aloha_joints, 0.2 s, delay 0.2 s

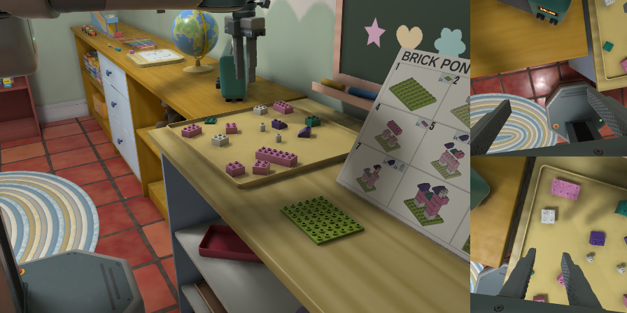R joints 88 22 -90 85 -92 89 -128, 662 -87 132, -1 0 -100, 20 -98 0, 43. L joints 107 42 -85 120 -71 98 -101, 489 185 317, 0 0 -100, 0 -100 0, 128. Torso joints 664. Base. Camera 133 -1222 442, 36 84 -41, 91 -41 -5
[1.867, 0.741, -1.478, 2.093, -1.235, 1.710, -1.755, 1.00, 1.527, 0.390, -1.570, 1.490, -1.604, 1.555, -2.239, 0.34, 0.664, 0.000, 0.000, 0.000]

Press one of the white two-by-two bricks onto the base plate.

[1.867, 0.741, -1.478, 2.094, -1.235, 1.710, -1.755, 1.00, 1.443, 0.263, -1.605, 1.206, -1.664, 1.468, -2.464, 0.34, 0.664, 0.000, 0.000, 0.001]
